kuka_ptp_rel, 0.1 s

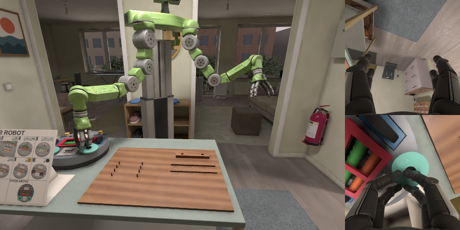R joints 70 6 39 48 145 107 60, 234 -648 101, 2 -8 -100, 97 26 0, 2, tips 18 -9 146, 18 9 146, -18 10 146, -18 -9 146. L joints 37 32 -6 98 149 138 -8, 550 455 264, 41 -14 -90, 32 95 0, 126, tips 18 74 147, 18 -74 147, -18 -74 147, -18 74 147. Torso joints 837. Base. Camera 1123 -725 506, -77 55 -31, 59 81 -1

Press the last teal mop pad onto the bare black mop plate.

R: GRIP(3.9)
